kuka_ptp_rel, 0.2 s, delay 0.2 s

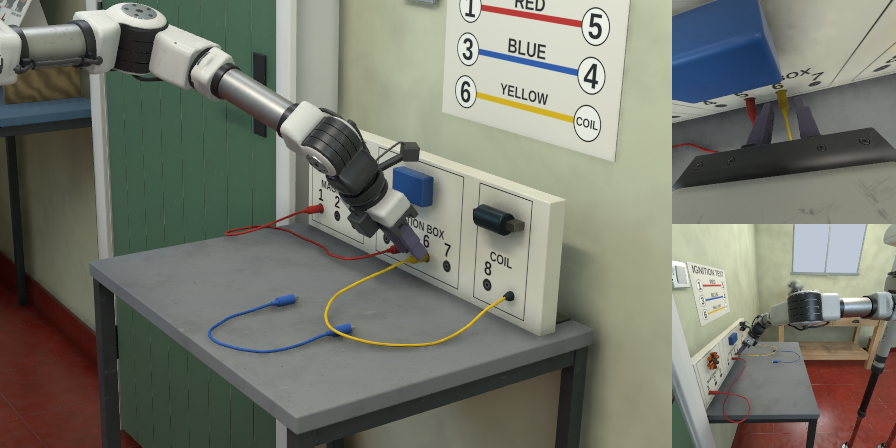R joints -19 92 109 89 130 62 -86, 888 -223 862, 64 -1 -77, -1 -100 0, 30. Torso joints 673. Base. Camera -94 -1470 1405, 54 79 -31, 83 -56 2

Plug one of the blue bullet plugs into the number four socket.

PTP_REL {A1 -0.93, A2 1.96, A3 -2.04, A4 5.06, A5 -7.52, A6 -1.89, A7 10.58}
